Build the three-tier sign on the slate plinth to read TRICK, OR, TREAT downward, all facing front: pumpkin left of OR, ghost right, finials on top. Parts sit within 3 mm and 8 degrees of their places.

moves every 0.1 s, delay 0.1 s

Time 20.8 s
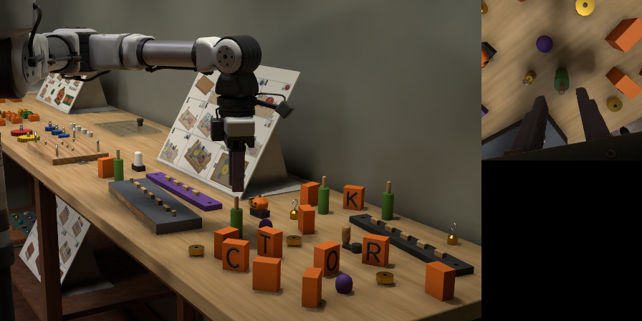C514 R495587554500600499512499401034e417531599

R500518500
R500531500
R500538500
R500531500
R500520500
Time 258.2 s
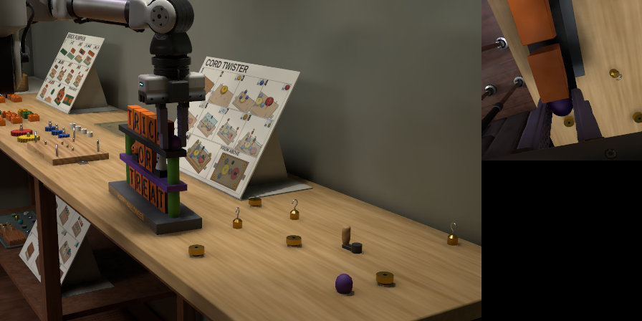C514 R466572565501600500591499542024e383507600

hold
hold
hold
R500495500
R500487500
R501479499
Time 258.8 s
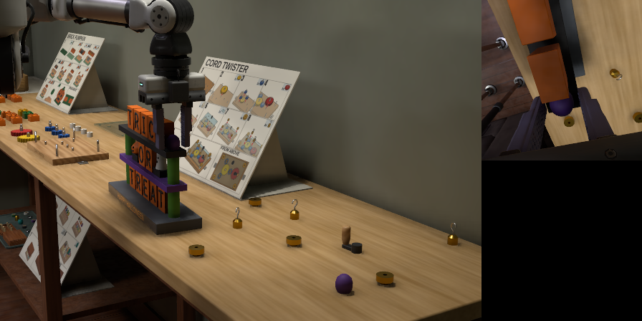C514 R466571565501600500591500542038e382507599

R504474496
R511477489
R521488478
R531500468
R538509461
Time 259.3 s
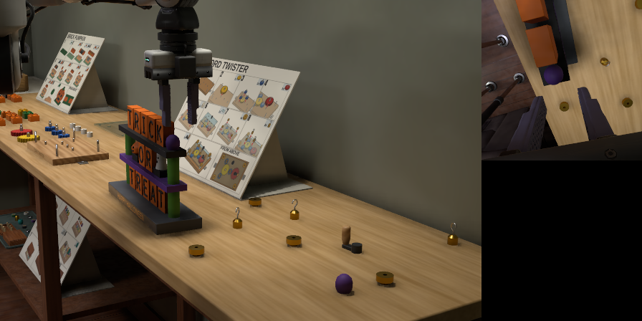C514 R471560560501600500591499542038e389501599

R542514457500501500500
R543516456
R543517456
R542517456499501499500
R542517456
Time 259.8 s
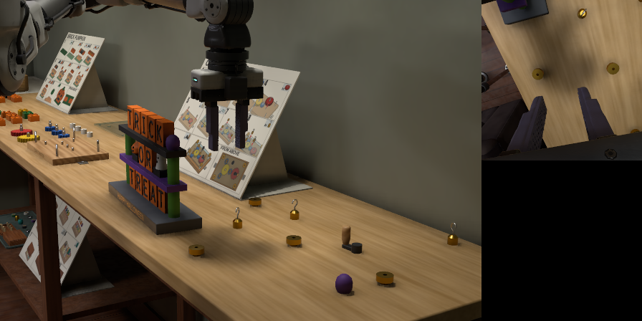C514 R492568537499600500591501541038e425499596

R543517457
R543517457
R543517456500501499500
R543517456
R542517458
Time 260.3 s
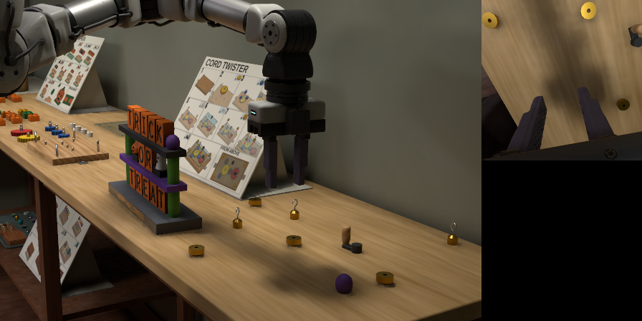C514 R515577513499600499592501540038e457504581

R537518462
R531519469
R521518480
R510515491
R503511498
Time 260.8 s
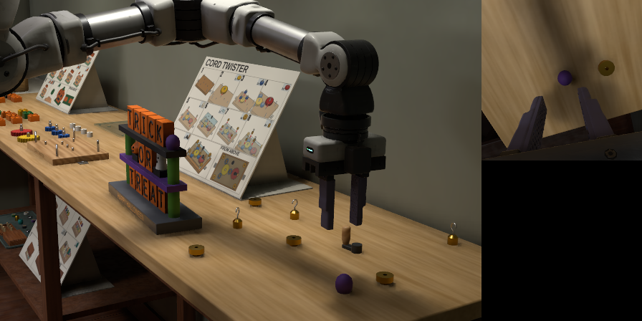C514 R533586494499600499592501540038e476512562

hold
hold
R500500500500501500500
hold
hold
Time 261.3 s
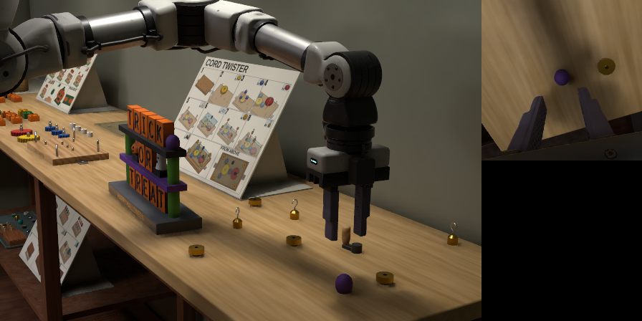C514 R534589494500600499592500539038e477514562

R501510501
R501521501
R500536500
R500544500
R500537500
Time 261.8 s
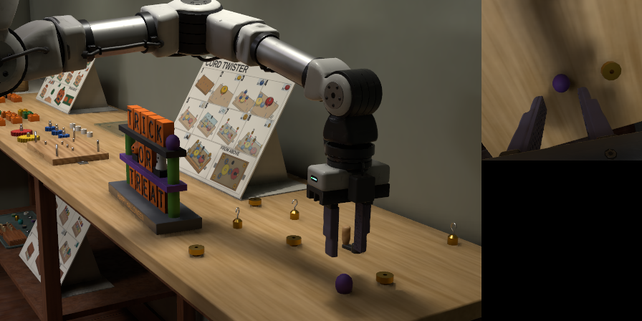C514 R534598494500600499592501539038e478518561

R500523500
R500510500
hold
hold
R500500500500500500462
hold
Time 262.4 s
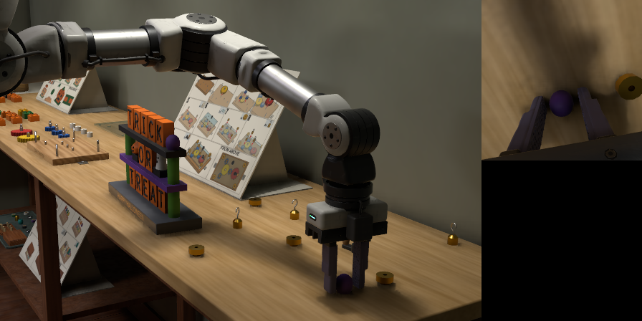C514 R534609494500600499592501539038e479524560

hold
hold
hold
hold
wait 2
R500492500
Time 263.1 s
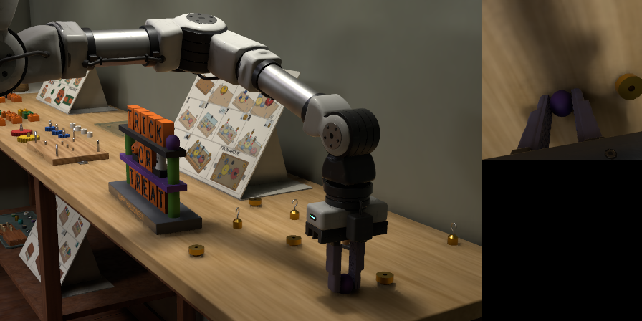C514 R534609494500600499592501539024e479524560

R500481500
R499469501
R496461504
R488461516
R479466529
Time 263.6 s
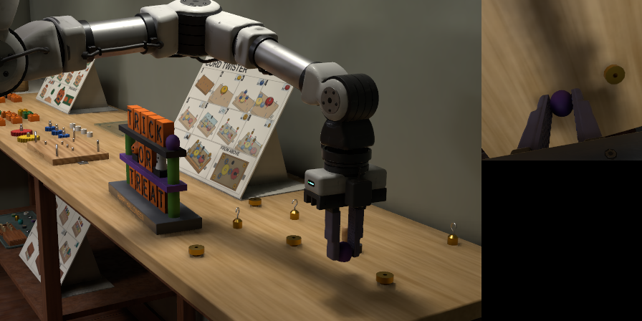C514 R533595495500600499592500539024e477517562

R471473539
R466478545500499501500
R464481548
R464483549
R464483549
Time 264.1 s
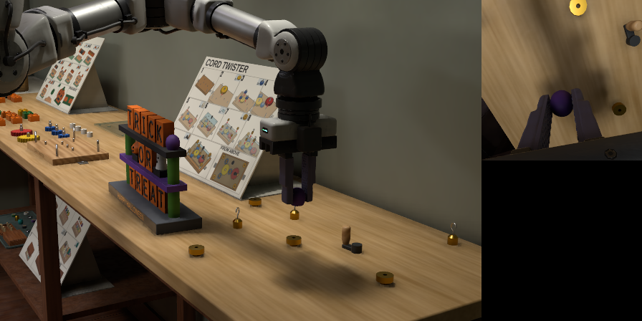C514 R516581518500600499592500540024e458507581

R464483548e445494530
R464483548e443494525
R464484549500499501500
R464483549
R464483548
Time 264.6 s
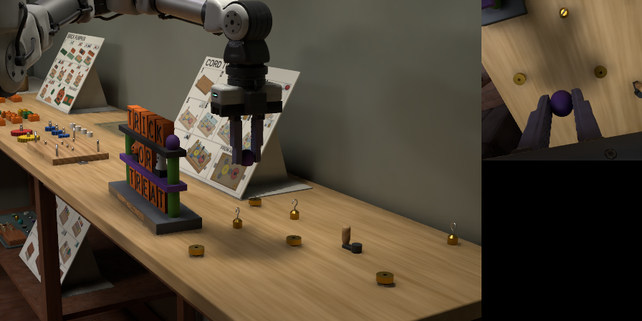C514 R497572545500600499592500540024e427502596

R464483548
R464483549
R464483549
R464483548
R465483548500499501500
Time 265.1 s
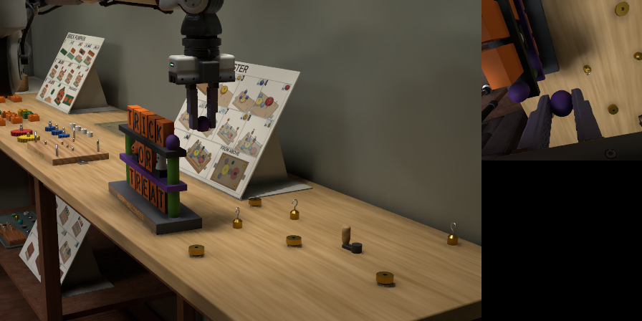C514 R477562571501600499592500540024e394500599

R465483548
R465483548
R464483548
R464483548
R465483548
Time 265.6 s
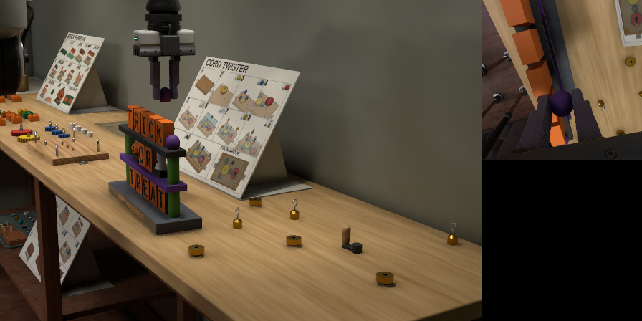C514 R458553597500600499591500541024e370501594

R466486547
R467490545
R472502538501499500500
R478516530
R486528520
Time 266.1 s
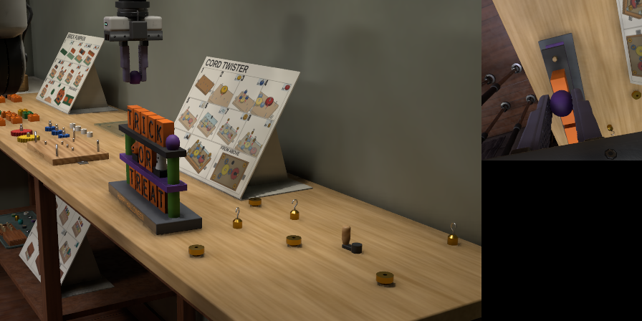C514 R441549621500600500591500542024e358503589

R492533511
R497527504
R500517500
R501508500
R500503500
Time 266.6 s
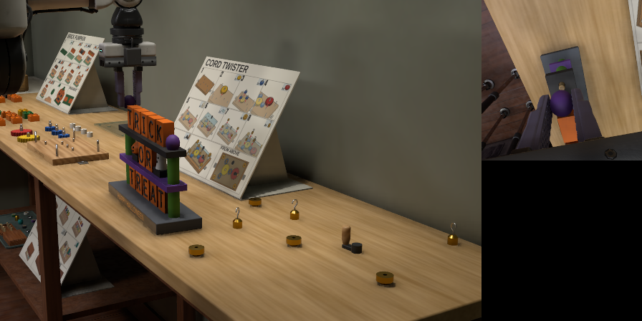C514 R438562625500600500591500542024e356511590

hold
hold
R500507500
R500514500
R500516500
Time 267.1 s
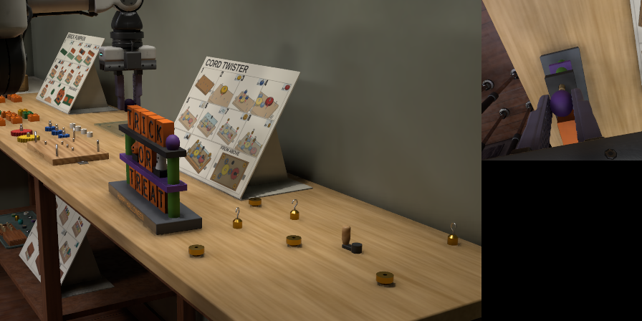C514 R438565625500600500591500542024e355512590

R500514500
R500512500
R500510500
hold
R500502500
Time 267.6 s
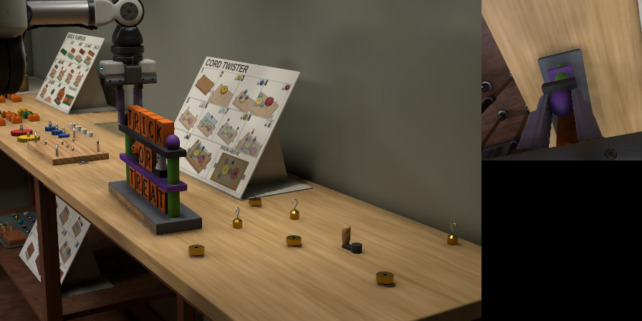C514 R438571625500600500591500542024e355515590

hold
hold
R500501500500500500514
hold
hold
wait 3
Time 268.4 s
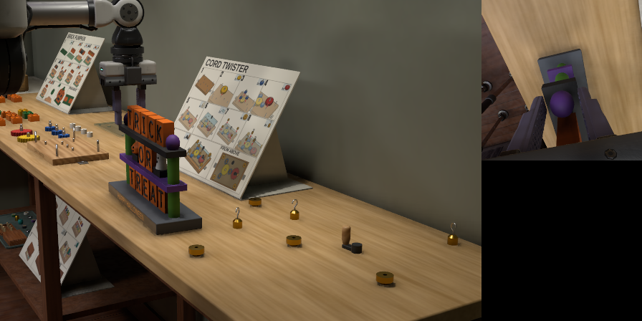C514 R438572625500600500591500542038e355515590

R500495500
R500487500
R499478500
R498473499
R493469496500500500532
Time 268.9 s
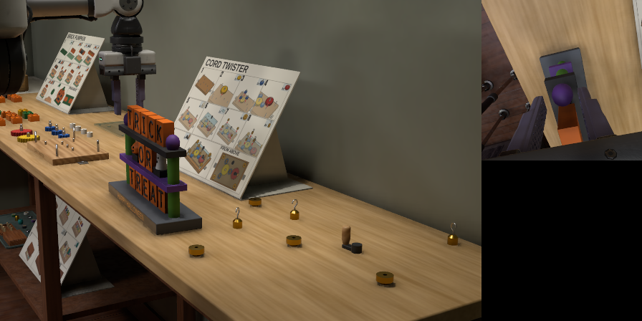C514 R438565625500600500591500542038e355513590

R486462492
R482459489
R481461488
R484469490
R489479493
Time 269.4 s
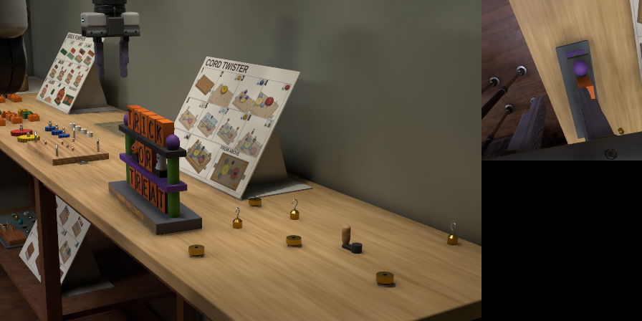C514 R430545620500600501591499542038e350504584

R494489496499500500500
hold
hold
hold
hold
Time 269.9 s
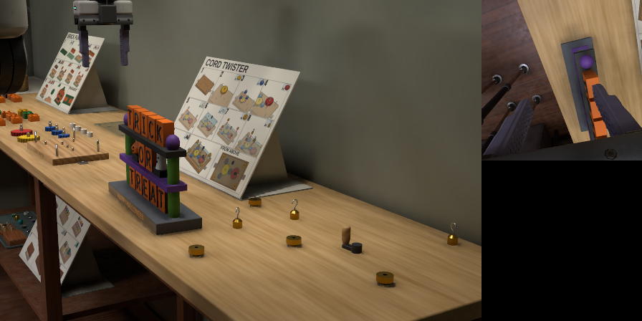C514 R427541619500600500591500542070e348501581

hold
hold
hold
hold
hold
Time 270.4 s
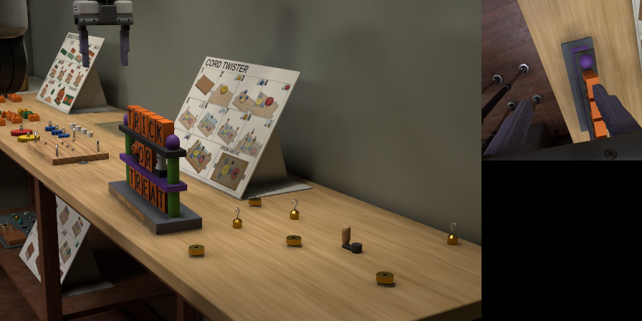C514 R427541619500600500591500542070e348501581

done
